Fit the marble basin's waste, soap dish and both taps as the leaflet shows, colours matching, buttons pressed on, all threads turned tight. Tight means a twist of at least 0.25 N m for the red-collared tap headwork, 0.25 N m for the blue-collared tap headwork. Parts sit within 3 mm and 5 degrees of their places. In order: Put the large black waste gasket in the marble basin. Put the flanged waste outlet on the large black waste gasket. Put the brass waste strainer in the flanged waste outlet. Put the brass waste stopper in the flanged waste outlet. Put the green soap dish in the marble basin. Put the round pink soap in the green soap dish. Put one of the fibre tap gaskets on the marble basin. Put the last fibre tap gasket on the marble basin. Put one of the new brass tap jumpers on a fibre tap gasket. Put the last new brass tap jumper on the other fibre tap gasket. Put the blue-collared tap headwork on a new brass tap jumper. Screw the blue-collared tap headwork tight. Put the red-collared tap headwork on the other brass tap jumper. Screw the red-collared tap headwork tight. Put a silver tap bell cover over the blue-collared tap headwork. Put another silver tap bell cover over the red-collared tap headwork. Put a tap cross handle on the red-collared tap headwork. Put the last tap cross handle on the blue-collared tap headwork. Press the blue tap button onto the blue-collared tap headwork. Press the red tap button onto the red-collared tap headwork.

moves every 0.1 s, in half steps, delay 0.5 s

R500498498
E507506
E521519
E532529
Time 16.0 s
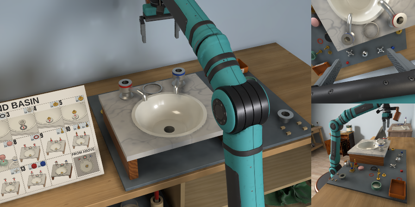C536 R501657562500600500403500475110

E531528
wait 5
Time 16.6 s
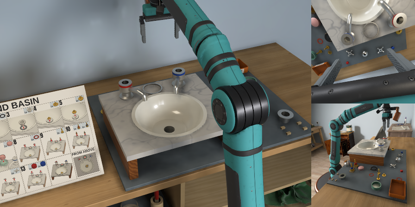C536 R501657562500600500403500475110

hold
R535508499
R568522501500500500466
R603534502
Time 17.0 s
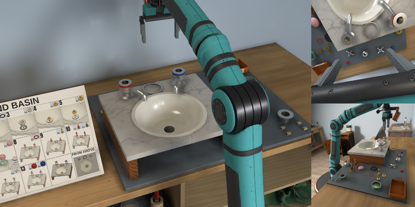C536 R501657562500600500403500475110

R617540503
R623542503
R625546505
R622548506500498500500
R619554510
R616560515500496498500
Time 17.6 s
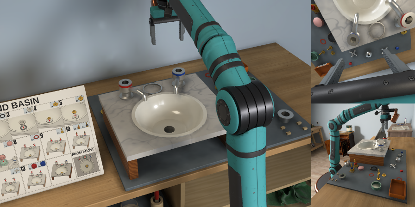C536 R509660563500600500403500475083

R611568519502494499500
R601578525502492499500
R588588527501492498500
R570600525501492498500
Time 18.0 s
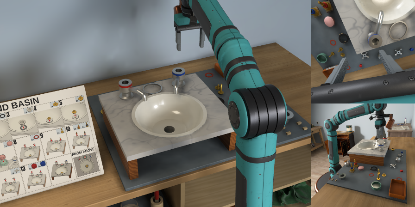C536 R530668564499600499403499475076

R551612518501492498500
R525620502
R504622487500496500500
R487620477500496500500
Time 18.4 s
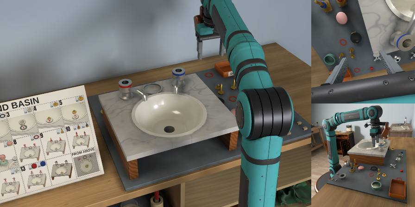C536 R549680567499600500404499472076

R481614475500496500500
R484598479502496501500
R490576488502496501500
R496544492
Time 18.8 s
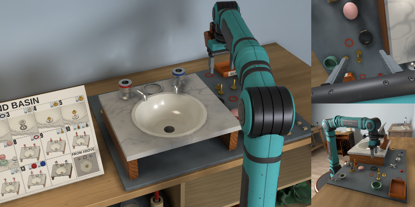C536 R560702571500600500405500468076

hold
R499502497
hold
hold
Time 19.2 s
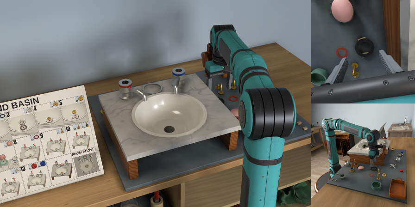C536 R557719567500600500406500466076

hold
hold
R499496497
hold
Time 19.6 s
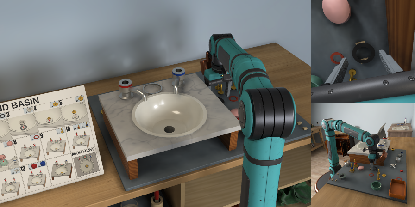C536 R557725567500600500407500464076

hold
R500514496
R500528496499500497500
R500532496
R499520497
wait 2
R499498497500500500478
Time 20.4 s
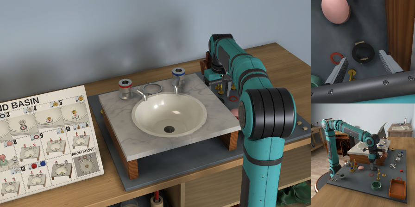C536 R557727566500600500406500465076

hold
hold
hold
R500498500
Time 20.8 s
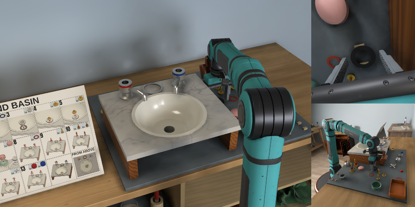C536 R557730566501600500406500465076

R500498500502498501494
hold
hold
hold
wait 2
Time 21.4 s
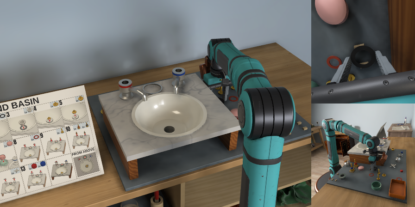C536 R557730566501600500407500464059

hold
R501476498500506500500
R501458498497514501500
R505446498495526502500
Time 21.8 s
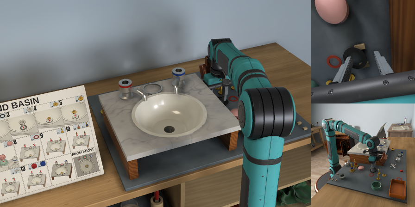C536 R557730567500600500407500464053

R507454498493536502515
R511466499491544501500
R512476501491546504500
R512482500491546504500
R512488501491544505500
R510490500492544506500
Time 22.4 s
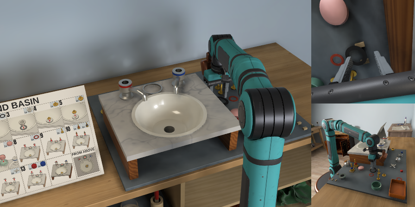C536 R557725566500600499405499470053

R508494502492544506500
R508496499493546507500
R506500499493546505500
R506502501493546506500
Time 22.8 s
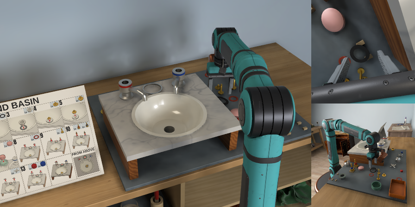C536 R559720567496600493400496500068

R505504503494546508500
R505510502495546508500
R503516501497544508500
R499522498497536506500
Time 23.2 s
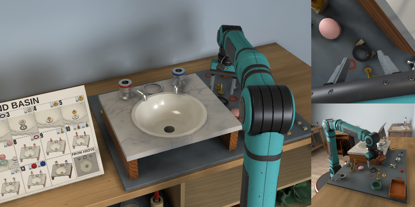C536 R560719567491599491403493523068

R499526498498526504500
R499518498500514503500
R499510498
hold
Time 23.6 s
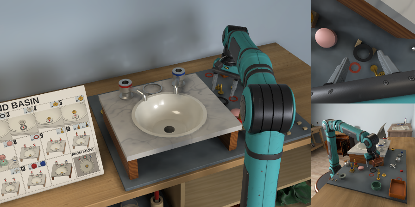C536 R562720568484598490413491549068

R500498497500500500500
hold
R499500498
R497506497
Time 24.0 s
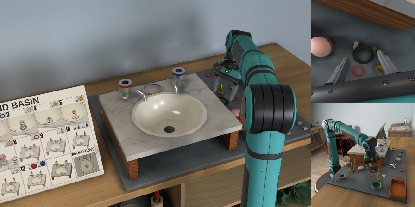C536 R562725568479598492424489564068

R493516495
R493522495
R493524495
R495518497
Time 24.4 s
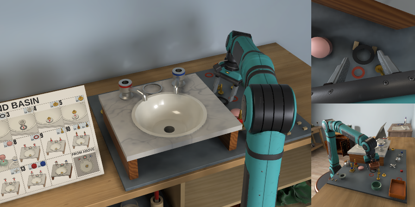C536 R562725568479598492424489564068

R497510497
hold
hold
R499498498
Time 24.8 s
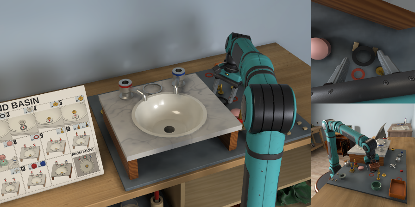C536 R561727568479597492424489564068

hold
hold
R500498497500500500486
hold
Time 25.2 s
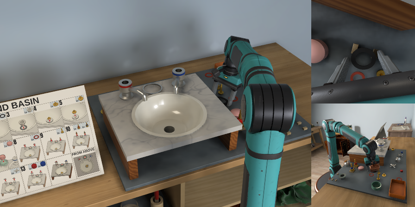C536 R561730568479598492424489564068

hold
hold
R499498498500500500494
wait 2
R499476498502502499509
R499452496500504497500
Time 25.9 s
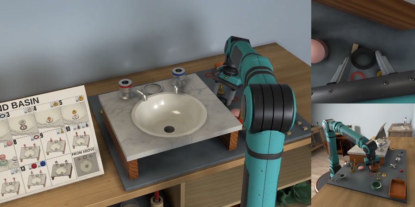C536 R561730568479597492424489564059

R497416490502510496500
R491396481502514493500
R482384465503520492500
R474386445502522490509
R461402423502524490500
R452420408501524490500
R440436402502520491500
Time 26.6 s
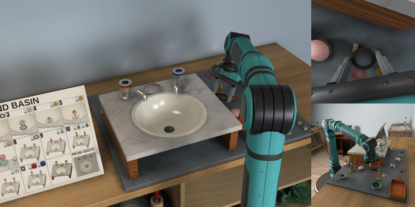C536 R561724567480598493426490566060

R431448399501516493500
R420460400501510496500
R413474403500508497500
R406486408501506498500
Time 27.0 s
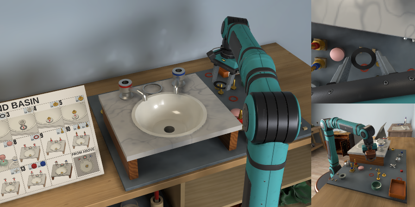C536 R556704558485599497435493576060

R403500412500508497500
R398514418501512496500
R398530422499518494500
R400544431500522493500
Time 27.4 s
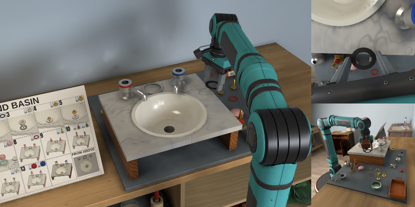C536 R544695541490599499442495582060

R401558436498524492500
R410570443499524490500
R420580450497522492500
R445578466500516496500
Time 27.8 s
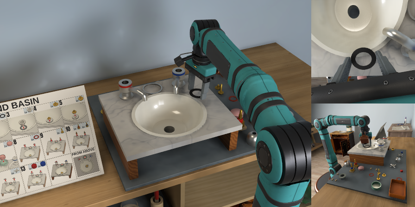C536 R529695528492600500446496584060

R471570481499510497500
R490546492500504500500
hold
R501504498
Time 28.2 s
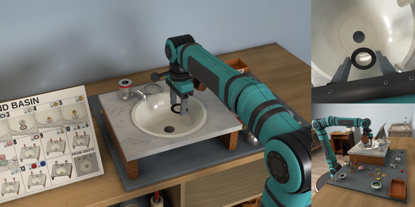C536 R513704517498600500458499591060

hold
hold
hold
hold
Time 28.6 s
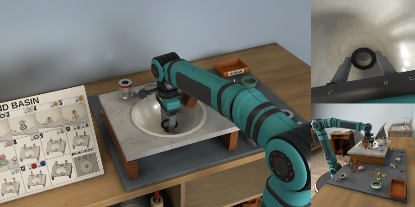C536 R505717512500600500465500594060

hold
R503498499
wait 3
R501510498
R501520498499500502500
R501520498
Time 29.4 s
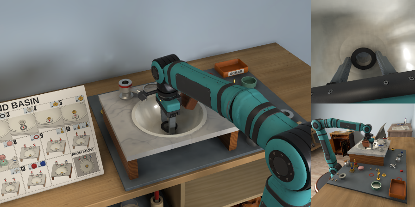C536 R506717512500600500465500594060

hold
R501504496
hold
hold
hold
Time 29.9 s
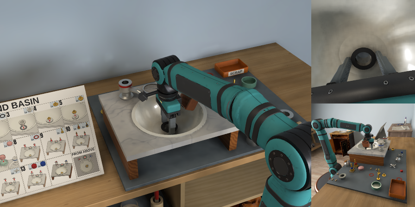C536 R506719512500600500465500594060

R503500499500500500510
hold
hold
hold
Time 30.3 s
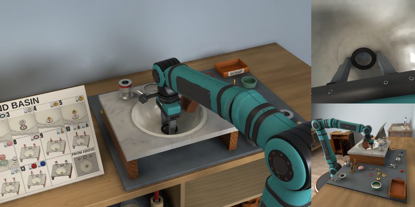C536 R506721512499600499465500594060

R503494499
R508468501
R519438505500500500504
R547414511
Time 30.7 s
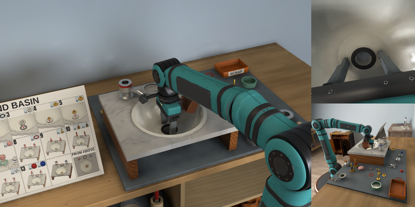C536 R506721512499600500465500594070

R576406520
R601414528
R613424530
R624440528
R631456526501500498500
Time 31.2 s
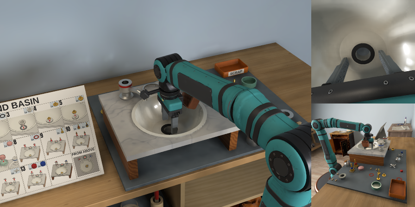C536 R508715513499600499465500594074

R637474522
R639488523
R640500519
R643508518
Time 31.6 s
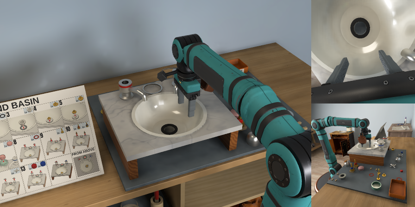C536 R524701518499600499465500594074

R641514517
R641518517
R640522519
R640526521
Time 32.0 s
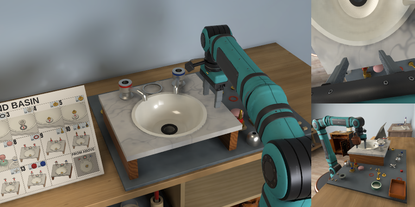C536 R547696522499600499465500594074

R639530523501500496500
R636534526
R634538530
R628542534
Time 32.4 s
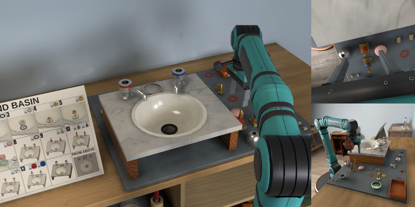C536 R570699525498600499465500594074

R621554535
R606566532
R573572521
R539570510
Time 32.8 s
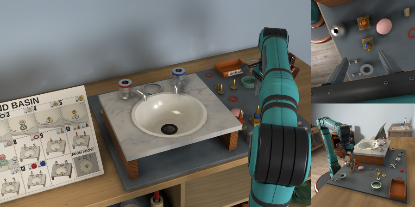C536 R594704529499600500465500594074

R512546502
R503522499
hold
hold
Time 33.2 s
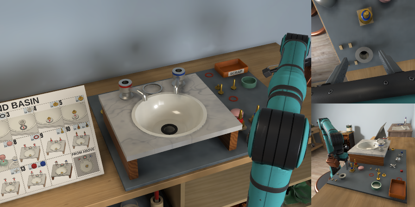C536 R614714535499600500465500594074

hold
hold
R496498499
hold
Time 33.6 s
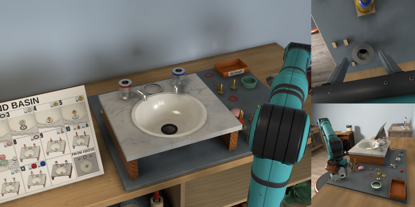C536 R617721536500600500465500594074

hold
hold
R497510497
R497520497
R497522497
R499514497
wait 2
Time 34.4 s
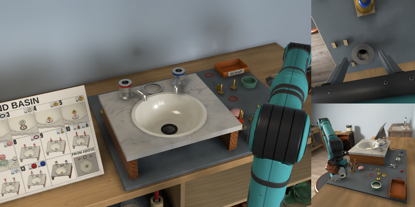C536 R617721536500600500465500594074

hold
R499498497500500500471
hold
hold
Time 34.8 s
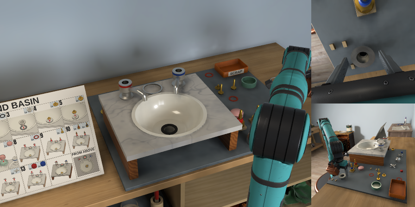C536 R617725536500600500465500594074

hold
hold
hold
R496476499
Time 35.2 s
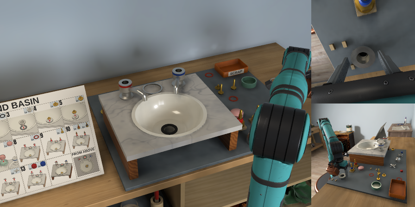C536 R617725536500600500465500594059

R493450497
R479416494
R459398489
R432396483
R410404479
R392420474
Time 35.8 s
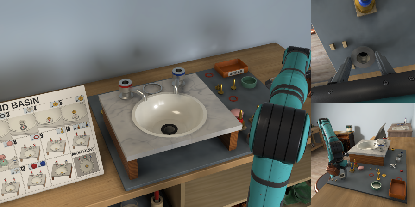C536 R617724536500600500465500594057

R382434472
R374446471
R372454471
R368460469
